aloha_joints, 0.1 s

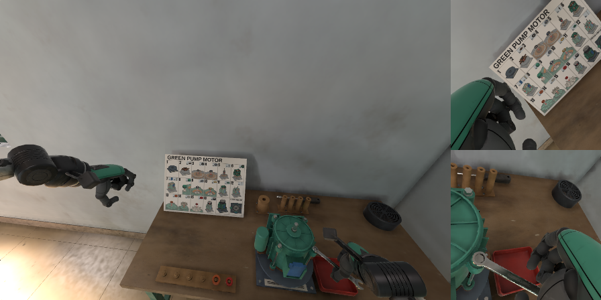R joints -25 15 5 132 -1 -78 50, 339 -287 207, 5 18 -98, 77 -63 -8, 18, tips 17 23 106, 17 68 108, 6 43 75, -10 40 66, -21 39 60. L joints 33 105 -46 128 78 -38 25, 388 350 371, 0 0 -100, -98 21 0, 15, tips 17 -26 106, 18 -68 108, 6 -44 74, -10 -40 66, -21 -39 59. Torso joints 436. Base. Camera 90 10 755, 83 9 -55, 11 -99 0
[0.573, 1.839, -0.794, 2.238, 1.357, -0.656, 0.434, 0.15, 0.017, -0.026, 0.106, 0.018, -0.068, 0.108, 0.006, -0.044, 0.074, -0.010, -0.040, 0.066, -0.021, -0.039, 0.059, -0.432, 0.267, 0.080, 2.312, -0.019, -1.366, 0.866, 0.19, 0.017, 0.023, 0.106, 0.017, 0.068, 0.108, 0.006, 0.043, 0.075, -0.010, 0.040, 0.066, -0.021, 0.039, 0.060, 0.436, 0.000, 0.000, 0.000]

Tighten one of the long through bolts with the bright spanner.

[0.573, 1.838, -0.794, 2.238, 1.357, -0.656, 0.434, 0.15, 0.017, -0.026, 0.107, 0.018, -0.068, 0.108, 0.006, -0.044, 0.074, -0.010, -0.040, 0.066, -0.021, -0.040, 0.059, -0.433, 0.266, 0.079, 2.306, -0.022, -1.359, 0.867, 0.17, 0.017, 0.025, 0.106, 0.017, 0.068, 0.108, 0.006, 0.043, 0.075, -0.010, 0.041, 0.066, -0.021, 0.039, 0.060, 0.436, 0.000, 0.000, 0.000]
